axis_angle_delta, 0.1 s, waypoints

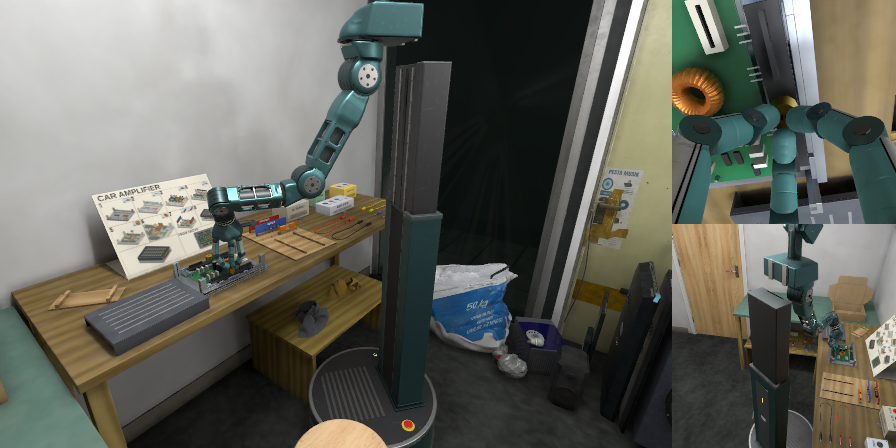R 501 6 902, 1 1 -100, 6 100 1, 7, tips 0 -13 152, 10 6 151, -10 6 152. Base. Camera 388 1072 1422, -20 -91 -35, -98 22 0

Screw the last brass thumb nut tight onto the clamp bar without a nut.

position: -0.1 0.0 0.2; rotation: -0.14 0.16 0.98 3.4; gripper: 1.1; thumb: 0.0 -0.1 0.0; index: 0.4 0.2 0.2; middle: -0.2 0.1 0.2
base: 0.0 0.0 0.0
